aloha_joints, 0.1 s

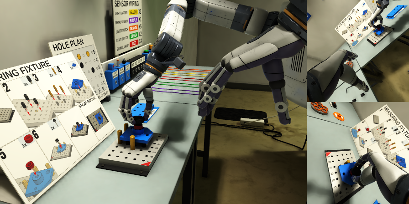R joints 108 26 -119 107 62 -49 75, 558 -24 98, -1 1 -100, 93 37 0, 28, tips 15 25 124, 24 67 125, 6 68 125, -10 43 56, -22 42 50. L joints 45 102 -26 128 107 -63 4, 397 338 253, 0 0 -100, -87 50 0, 96, tips 15 12 123, 21 -106 124, 4 -106 125, -13 -107 122, -28 -104 102. Torso joints 680. Base. Camera 574 743 415, -7 -94 -33, -100 8 -1
[0.786, 1.772, -0.453, 2.241, 1.860, -1.097, 0.066, 1.00, 0.015, 0.012, 0.123, 0.021, -0.106, 0.124, 0.004, -0.106, 0.125, -0.013, -0.107, 0.122, -0.028, -0.104, 0.102, 1.888, 0.446, -2.072, 1.861, 1.081, -0.850, 1.305, 0.29, 0.015, 0.025, 0.124, 0.024, 0.067, 0.125, 0.006, 0.068, 0.125, -0.010, 0.043, 0.056, -0.022, 0.042, 0.050, 0.680, 0.000, 0.000, 0.000]

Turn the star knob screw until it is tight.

[0.785, 1.770, -0.453, 2.237, 1.860, -1.098, 0.064, 1.00, 0.015, 0.012, 0.123, 0.021, -0.106, 0.124, 0.004, -0.106, 0.125, -0.013, -0.107, 0.122, -0.028, -0.104, 0.102, 1.872, 0.311, -2.036, 1.820, 1.088, -1.209, 1.789, 0.14, 0.018, 0.041, 0.120, 0.023, 0.059, 0.123, 0.006, 0.061, 0.123, -0.010, 0.043, 0.056, -0.021, 0.041, 0.051, 0.680, 0.000, 0.000, 0.000]
